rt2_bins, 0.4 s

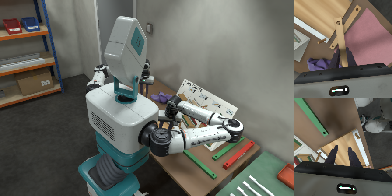R 320 -51 95, 10 24 -97, -71 70 10, 42. L 485 289 102, 0 0 -100, -58 82 0, 24. Base. Camera -429 -597 941, 61 57 -56, 70 -71 4

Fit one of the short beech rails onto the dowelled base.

0 150 75 135 123 145 73 171 95 100 142 128 128 70 231 128 128 128
